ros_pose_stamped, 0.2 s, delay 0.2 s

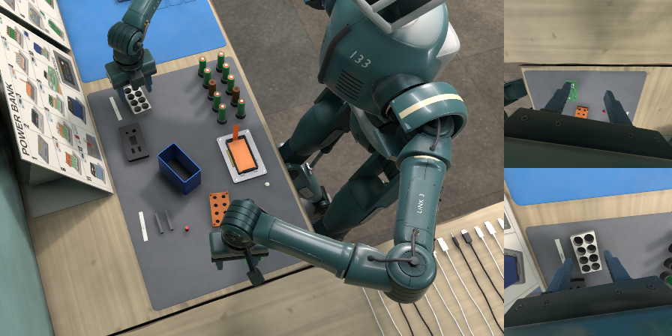R 530 -238 44, -1 0 -100, -99 -13 1, 58. L 457 296 137, 0 1 -100, 98 -22 0, 62. Base. Camera 662 723 1432, -21 -42 -88, -93 35 6
right_pose: {position: {x: 0.5297, y: -0.2377, z: 0.0444}, orientation: {x: 0.753, y: -0.658, z: -0.004, w: 0.005}}
right_gripper: {position: 0.0580}
left_pose: {position: {x: 0.4570, y: 0.2962, z: 0.1373}, orientation: {x: -0.781, y: -0.624, z: -0.001, w: 0.003}}
left_gripper: {position: 0.0619}
base: {forward: 0.0000, left: 0.0000, turn_left: 0.000}

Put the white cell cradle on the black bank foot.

right_pose: {position: {x: 0.5297, y: -0.2372, z: 0.0418}, orientation: {x: 0.754, y: -0.657, z: -0.002, w: 0.004}}
left_pose: {position: {x: 0.4570, y: 0.2961, z: 0.1373}, orientation: {x: -0.781, y: -0.624, z: -0.001, w: 0.003}}
